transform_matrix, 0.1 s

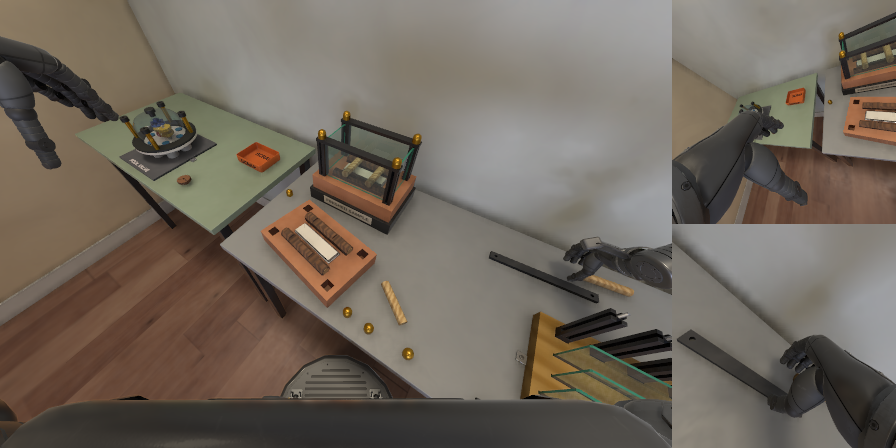R 366 -641 81, -1 0 -100, 88 -48 -1, 51, tips 15 14 124, 21 80 126, 4 80 125, -13 80 122, -27 82 110. L 370 357 473, 0 0 -100, -100 0 0, 96, tips 15 12 123, 21 -106 124, 4 -106 125, -13 -107 122, -28 -104 102. Base. Head 0 51. Camera 67 -1 651, 62 0 -78, 0 -100 0
right matrix: 0.477 0.879 -0.006 0.366 0.879 -0.477 0.003 -0.641 0.000 -0.007 -1.000 0.081; gripper: 0.051; thumb: 0.015 0.014 0.124; index: 0.021 0.080 0.126; middle: 0.004 0.080 0.125; ring: -0.013 0.080 0.122; little: -0.027 0.082 0.110
left matrix: 0.000 -1.000 -0.001 0.370 -1.000 0.000 -0.003 0.357 0.003 0.001 -1.000 0.473; gripper: 0.096; thumb: 0.015 0.012 0.123; index: 0.021 -0.106 0.124; middle: 0.004 -0.106 0.125; ring: -0.013 -0.107 0.122; little: -0.028 -0.104 0.102
base: 0.000 0.000 0.000
head: -0.001 0.898

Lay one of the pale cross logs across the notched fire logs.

right matrix: 0.461 0.887 0.003 0.358 0.887 -0.461 0.004 -0.697 0.005 0.000 -1.000 0.074
head: 0.000 0.897
